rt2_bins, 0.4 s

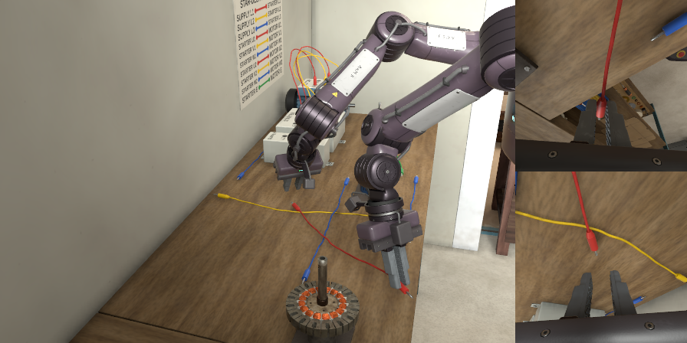R 604 -211 72, 13 -52 -85, 97 24 0, 21. L 436 202 75, -17 33 -93, -89 -45 0, 11. Base. Camera 679 951 667, 1 -90 -43, -100 1 -5

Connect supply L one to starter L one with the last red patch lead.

0 124 124 96 128 128 111 207 128 128 128 128 128 128 255 128 128 128
